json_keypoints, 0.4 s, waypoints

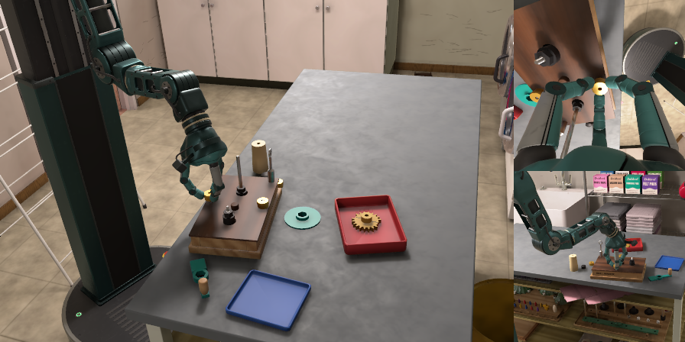R 510 -33 78, 0 0 -100, -97 23 0, 21, tips 0 -18 152, 17 10 152, -16 9 152. Base. Camera 1318 -664 747, -61 59 -52, 73 68 -7
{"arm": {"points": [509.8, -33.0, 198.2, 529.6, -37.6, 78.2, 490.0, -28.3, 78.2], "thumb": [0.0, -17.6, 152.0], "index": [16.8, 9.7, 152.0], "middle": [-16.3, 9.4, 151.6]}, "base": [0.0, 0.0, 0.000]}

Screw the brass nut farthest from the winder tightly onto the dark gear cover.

{"arm": {"points": [509.6, -33.4, 188.8, 522.1, -36.4, 68.8, 497.1, -30.1, 68.8], "thumb": [0.0, -9.0, 148.4], "index": [4.1, 1.9, 145.7], "middle": [-4.4, 2.5, 145.5]}}
